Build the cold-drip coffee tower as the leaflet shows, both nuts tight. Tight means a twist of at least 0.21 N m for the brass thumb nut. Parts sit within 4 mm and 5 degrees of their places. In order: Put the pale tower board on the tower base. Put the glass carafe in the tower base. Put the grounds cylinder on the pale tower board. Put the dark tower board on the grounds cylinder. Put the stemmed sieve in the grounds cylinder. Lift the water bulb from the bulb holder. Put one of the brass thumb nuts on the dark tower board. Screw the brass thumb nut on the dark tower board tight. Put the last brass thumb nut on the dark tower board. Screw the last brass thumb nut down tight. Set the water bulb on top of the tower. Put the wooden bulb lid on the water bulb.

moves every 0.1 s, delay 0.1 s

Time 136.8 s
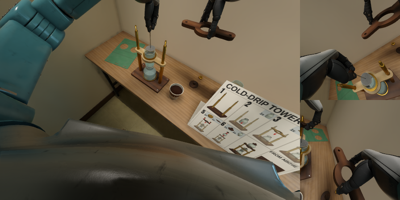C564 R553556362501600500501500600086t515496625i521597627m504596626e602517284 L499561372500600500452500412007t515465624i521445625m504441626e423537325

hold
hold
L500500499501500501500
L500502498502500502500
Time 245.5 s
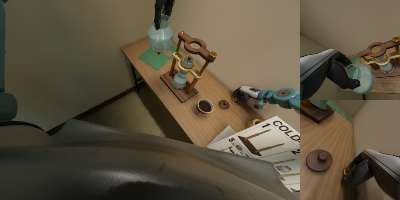C564 R634642326500600500481500598012t515527624i515564625m507544569e625553247 L508545354500600500452500413049t515488625i521424626m504423625e424508321

hold
Rm500500497
R500499500 L498499500
R500494500m500500497 L489499502
R500488501 L479499504
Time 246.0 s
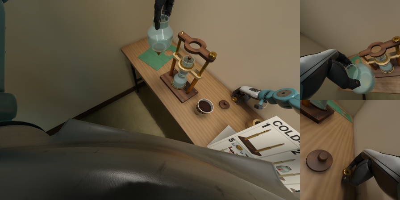C564 R634641326500600499481501598012t515527624i515564625m507544565e625552247 L506545354500600500452500413049t515488625i521424626m504423625e422508321

R496482503m500501498 L471499506
R491477507 L470499506
R483472513e503478504 L475498505
R477468518500501501500e501474509 L481499504
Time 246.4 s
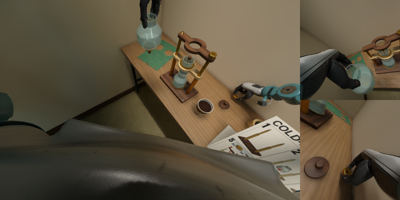C564 R630632329500600500481500598013t515527624i515564625m507545564e627546247 L495545356500600500452500413049t515488625i521424626m504423625e412511319

R472464522500502501500e500474511 L487499503
R468463523 L492500501
R467463524500502500500 L497499500
R467462524 L499498500
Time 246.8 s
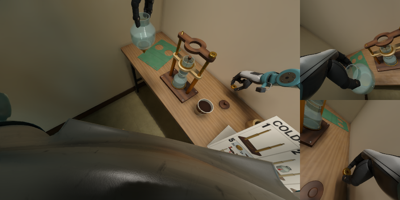C564 R618617339500600500483500599013t515527624i515564625m507545563e626536252 L491545357500600500451500413049t515488625i521424626m504423625e409511318

R466462524500502500500 L499499500
R466462523
R465463523500502501500e490480519
R465463523500502501500
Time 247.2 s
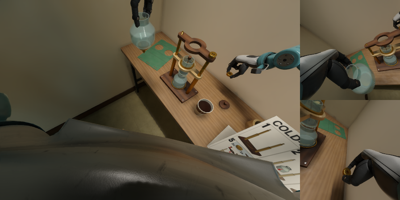C564 R604601349500600500486500599013t515527624i515564625m507545563e623528259 L491545357500600500452500413049t515488625i521424626m504423625e409512318

R465463523499502500500 Lt500480497i500513497m500507499
R464463522500502500500
R464464521500502500500
R463464520500502500500e481480522
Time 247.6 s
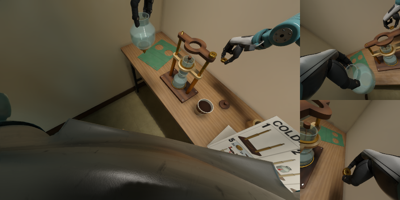C564 R589586358500600500489500599013t515527624i515564625m507545563e617520268 L491545357500600500452500413049t515488625i522425625m504423626e409511318

R463464520500503500500e477478522
R462464519500503500500
R461465518500502500500
R460466517500502500500
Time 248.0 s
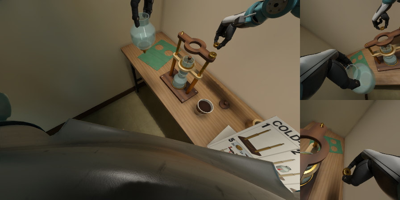C564 R573571366500600499492501600013t515527624i515564625m507545563e607512278 L491546357500600500452500413049t515488625i522425625m504423626e409512318

R457468515500503500500
R455470512501503500500e467482519
R452477508501503500500e466483517
R451484505500503500500e465485515
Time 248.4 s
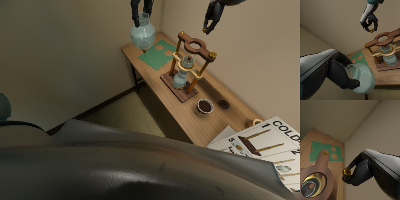C564 R554559372500600500497500600013t515527624i515564625m507545563e594505285 L491546357500600500452500413049t515488625i522425625m504423626e409512318

R457494503500502500500e470493514
R466500502501502500500e478498510
R476505502e483500508
R482505502500501500500
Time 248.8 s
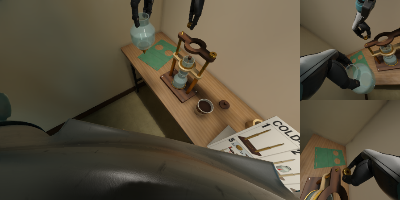C564 R539558373500600500500500600013t515527624i515564625m507545563e583503290 L491546357500600500452500413049t515488625i522425625m504423626e409512318

R488503501
R493502501
R497501501
hold
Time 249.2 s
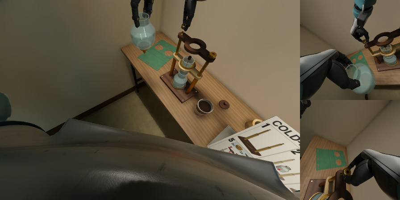C564 R535560374500600499500501600013t515527624i515564625m507545563e580504292 L491546357500600500452500413049t515488625i522425625m504423626e409512318

hold
hold
Lt502480497
hold
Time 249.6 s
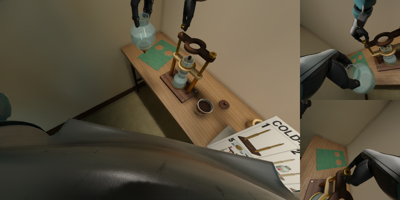C564 R535560374500600500500500600013t515527624i515564625m507545563e580504292 L491546357500600500452500413049t515488625i522425625m504423626e409512318

hold
R500501500
R499503500499500500500
R499504499t500512497m500500499
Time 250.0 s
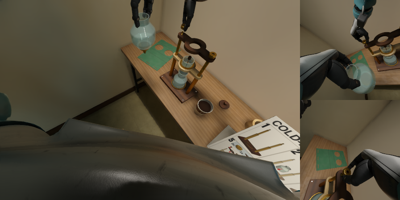C564 R535560374500600499500501600013t515527624i515564625m507545563e580504292 L491546357500600500452500413049t515488625i522425625m504423626e409512318

R499503499
R500503500
R500503500
R500504500
